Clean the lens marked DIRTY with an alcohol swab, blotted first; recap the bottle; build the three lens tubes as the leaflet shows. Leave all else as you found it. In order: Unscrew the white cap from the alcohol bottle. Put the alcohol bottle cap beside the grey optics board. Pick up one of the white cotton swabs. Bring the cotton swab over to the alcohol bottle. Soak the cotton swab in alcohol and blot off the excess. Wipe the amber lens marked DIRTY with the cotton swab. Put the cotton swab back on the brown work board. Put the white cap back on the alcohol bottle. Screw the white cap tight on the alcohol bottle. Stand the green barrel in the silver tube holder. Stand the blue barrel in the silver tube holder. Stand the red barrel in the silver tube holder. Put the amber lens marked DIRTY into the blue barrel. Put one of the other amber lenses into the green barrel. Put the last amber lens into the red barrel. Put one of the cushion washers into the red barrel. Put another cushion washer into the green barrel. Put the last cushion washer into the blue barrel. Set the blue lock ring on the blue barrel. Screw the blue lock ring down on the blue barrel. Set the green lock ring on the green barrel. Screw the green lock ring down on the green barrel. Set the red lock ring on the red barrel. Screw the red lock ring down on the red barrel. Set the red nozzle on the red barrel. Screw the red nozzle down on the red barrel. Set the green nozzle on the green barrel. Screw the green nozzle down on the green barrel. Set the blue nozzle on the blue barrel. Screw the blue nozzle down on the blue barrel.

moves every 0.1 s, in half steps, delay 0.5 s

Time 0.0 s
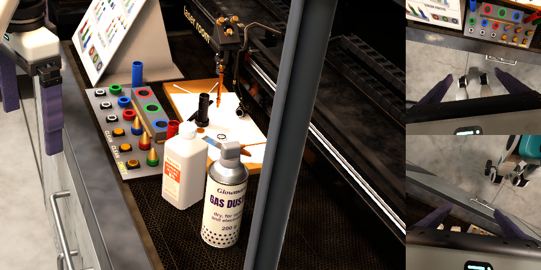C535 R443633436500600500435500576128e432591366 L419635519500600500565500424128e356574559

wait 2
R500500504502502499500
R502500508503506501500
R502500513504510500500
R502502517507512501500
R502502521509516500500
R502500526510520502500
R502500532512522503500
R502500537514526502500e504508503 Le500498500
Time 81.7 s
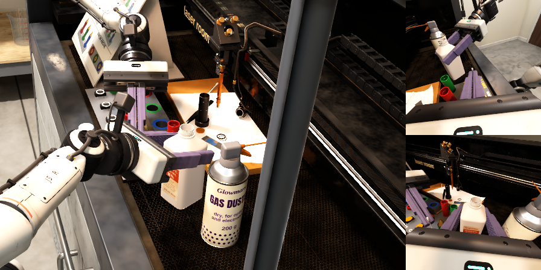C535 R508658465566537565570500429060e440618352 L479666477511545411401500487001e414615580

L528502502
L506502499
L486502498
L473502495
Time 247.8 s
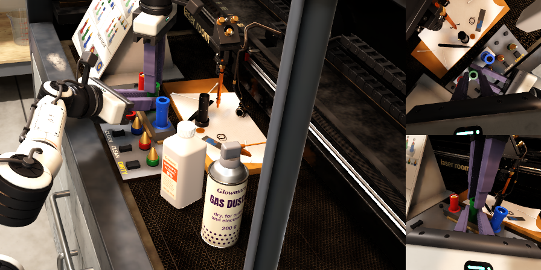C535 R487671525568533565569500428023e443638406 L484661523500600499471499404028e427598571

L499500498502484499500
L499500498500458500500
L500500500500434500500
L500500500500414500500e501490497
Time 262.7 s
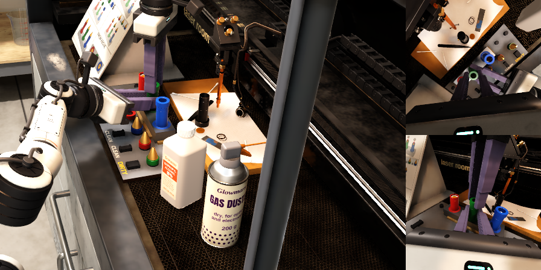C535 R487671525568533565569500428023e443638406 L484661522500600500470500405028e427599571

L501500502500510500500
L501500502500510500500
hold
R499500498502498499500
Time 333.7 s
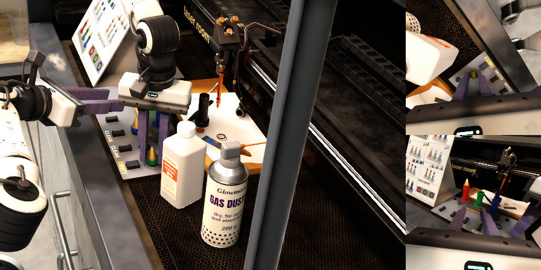C535 R465665512568532566570500428042e444641397 L487679481500600500401500515024e446580536

R523502506 L499446507500496500500
R543502515 L498420519500492500500
R559506525 L497412544500486500500
R566512535 L494418570500482500500
R558516536 L490434589499480503500
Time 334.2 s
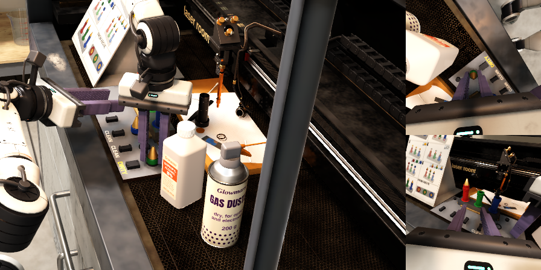C535 R465665512568532566570500428042e444641397 L487678482500600500401500515024e446580536

R541516533 L489452601501478502500
R529514528 L488470608501478502500e451514573
R522512523 L489482605501478502500
R514508515 L493496586501480502500e465524551
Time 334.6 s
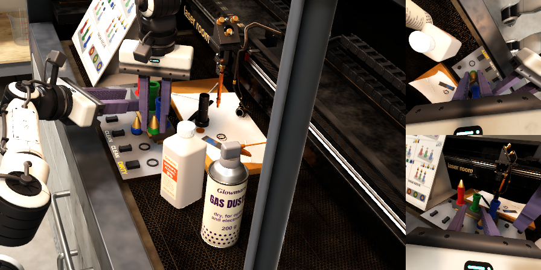C535 R474666515568532566570500428042e444639398 L487664486501600500400501509024e441573542

R509504509500500500468 L496502560503486501500e477526536
L496506533502492499500e488520521
L499506516502496499500
hold
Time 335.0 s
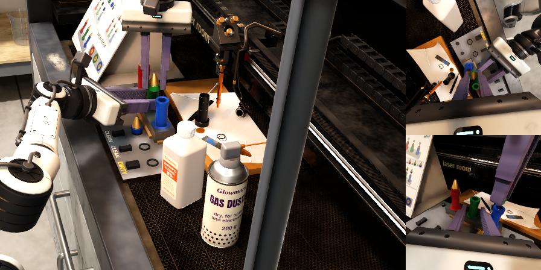C535 R485670523568532566570500428042e444638404 L485652511500600499400500490024e430572558

hold
L500502500
hold
hold
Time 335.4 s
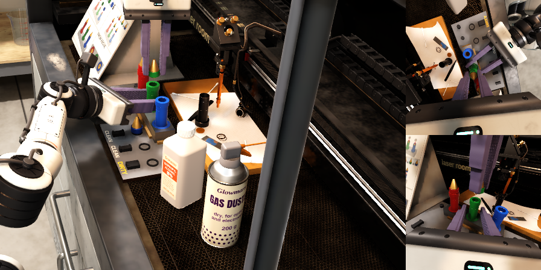C535 R486671525568532566570500428042e443638406 L484652522500600499402500481024e424577567

hold
L500514500
L498526501
L498526501
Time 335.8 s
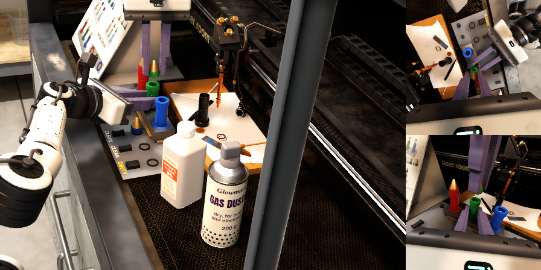C535 R486671525568532566570500428023e444638406 L484653523500600500402500481024e424577567

L500514500500504500500
L500506500500530500500
L500502500500560500500
L500502500499586498500
L500502500499604498500
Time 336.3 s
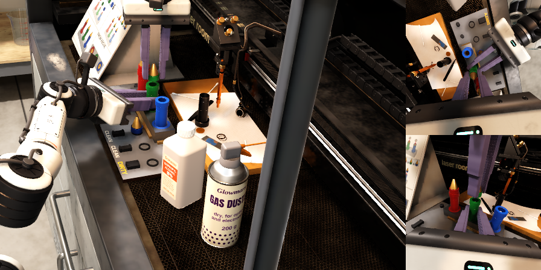C535 R486671525568532566570500428023e443638406 L484656523500600500402500481024e424578567

L500502500500610500500e500508504
L500502500500610500500
L498502501500612500500
L498502501500612500500
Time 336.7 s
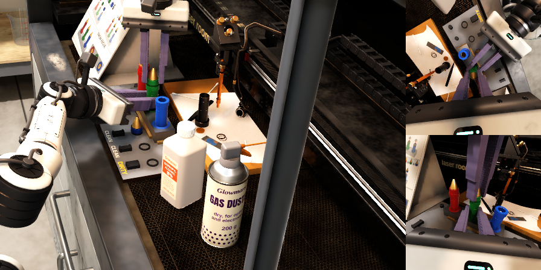C535 R486671525568532566570500428023e443638406 L484657523500600500400500504024e425580568

L499502503500612500500e499508503
L499502503500612500500
L499502503500612500500
L499502503500612500500e501506502
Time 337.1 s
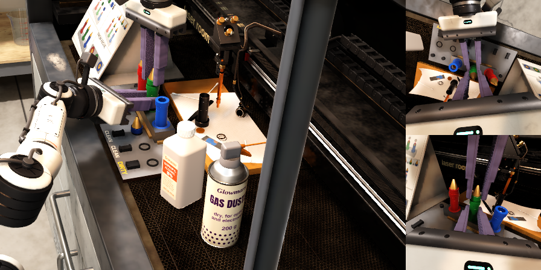C535 R486671525568532566570500428023e443638406 L484657523500600500426500567024e425582569

L501502502500610500500
L501502502500610500500
L501502502502612499500
L501502502502612499500e502502499
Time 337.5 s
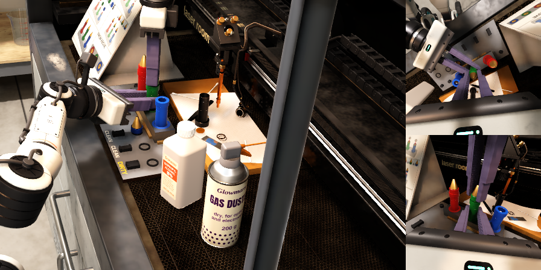C535 R486671525568532566570500428023e443638406 L483657523500600500513500599024e425585570

L501502502500612500500
L501502502500612500500
L501502502502612499500
L501502502502612499500
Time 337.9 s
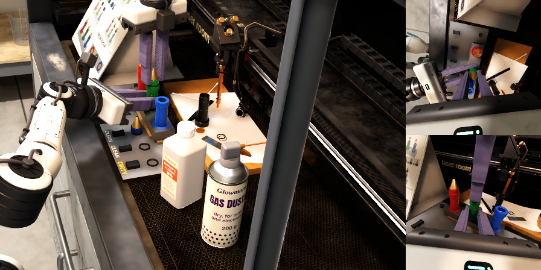C535 R486671525568532566570500428023e443638406 L484657523500600499582500557024e425587570

L501502502502612499500e502502499
L501502502500610500500
L501502502502610499500
L501502502502610499500
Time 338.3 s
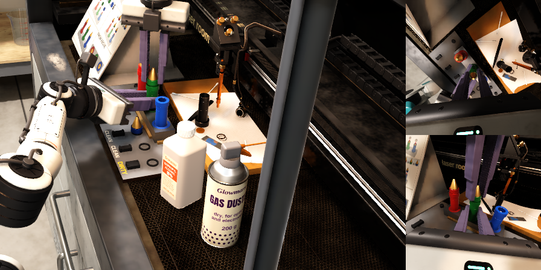C535 R486671525568532566570500428023e444638406 L484657523500600499597500475024e425588571

L500502500502596499500e502500499
L501502502502574499510
L501502502501542502500
L501502502501516502500
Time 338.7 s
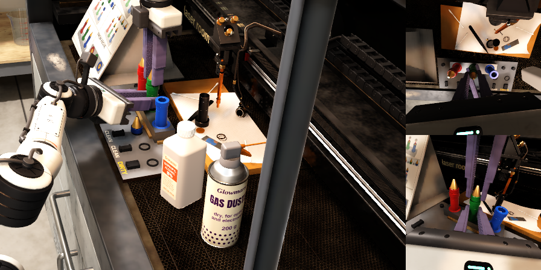C535 R486671525568533566570500428023e444638406 L484657523500600499546499411024e425590571

hold
L501500497502494499500
L499500498502466499500
L498500501500436500500
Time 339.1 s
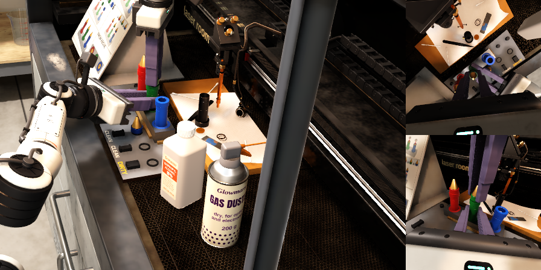C535 R486671525568532566570500428023e443638406 L484658523500600499477499403024e425591571

L498498501499410498500
L500500500500394500500e497490499
L500500500500388500500
L502500499500384500500
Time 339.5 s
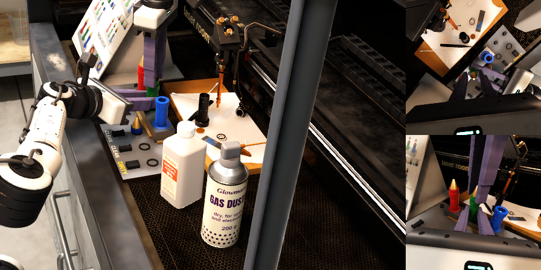C535 R486671525568532566570500428023e443638406 L484658523500600500472500404034e426591570

L500500500498384501500e499492498
L500500500498386501500
L500500500500384500500
L500500500500384500500
